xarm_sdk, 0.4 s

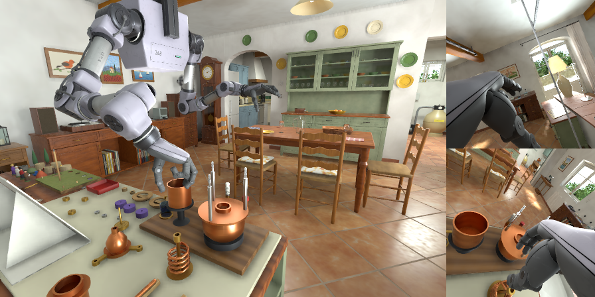R 441 -380 232, 0 0 -100, 52 86 0, 49, tips 15 13 125, 23 77 126, 5 77 125, -11 40 66, -27 38 59. L 457 248 426, 66 -26 -71, -75 -13 -65, 96, tips 15 12 123, 26 -105 124, 5 -106 125, -16 -106 122, -40 -102 103. Base. Camera 836 -771 467, -51 83 -25, 85 52 -1
right.set_servo_cartesian([441.0, -379.8, 232.2, -179.9, -0.3, 148.9])
right.set_gripper_position(430)
right.move_thumb(14.8, 13.4, 124.7)
right.move_index(23.2, 77.3, 125.6)
right.move_middle(5.0, 76.6, 125.5)
right.move_ring(-11.3, 39.9, 65.6)
right.move_little(-27.0, 37.6, 59.4)
left.set_servo_cartesian([456.6, 248.5, 426.1, -137.4, -16.4, -94.7])
left.set_gripper_position(850)
left.move_thumb(15.0, 12.0, 123.1)
left.move_index(25.9, -105.4, 124.4)
left.move_middle(5.0, -106.2, 125.3)
left.move_ring(-16.1, -106.3, 121.7)
left.move_little(-39.7, -102.0, 103.2)
base.move(0.0, 0.0, 0.0)

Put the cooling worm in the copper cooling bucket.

right.set_servo_cartesian([459.5, -401.3, 212.9, -179.8, 0.0, 142.6])
right.set_gripper_position(318)
right.move_thumb(14.8, 20.6, 124.7)
right.move_index(23.1, 70.6, 125.6)
right.move_middle(5.0, 71.0, 125.5)
right.move_ring(-11.4, 39.9, 65.2)
right.move_little(-27.3, 37.7, 59.3)
left.set_servo_cartesian([456.6, 248.6, 426.2, -137.4, -16.4, -94.7])
base.move(0.1, 0.1, 0.0)
